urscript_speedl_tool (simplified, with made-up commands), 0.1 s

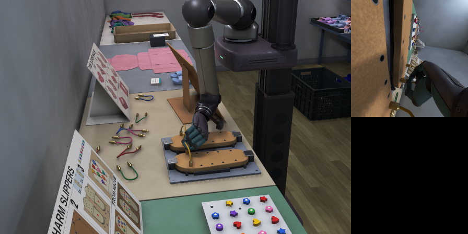R 1 631 1112, -77 52 -37, 38 -10 -92, 0, tips 17 39 105, 19 50 107, 7 44 64, -10 41 57, -21 41 52. Base. Camera 689, -2 42 91, 100 4 0

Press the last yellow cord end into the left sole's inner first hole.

speedl(in_tool([0.004, -0.001, 0.004, 0.00, 0.00, 0.00]), a=5)
rq_move(255)
set_thumb([0.000, 0.000, 0.000])
set_index([0.000, 0.000, 0.000])
set_middle([0.000, 0.000, 0.000])
set_ring([0.000, 0.000, 0.000])
set_little([0.000, 0.000, 0.000])
set_base([0.000, 0.000, 0.00])
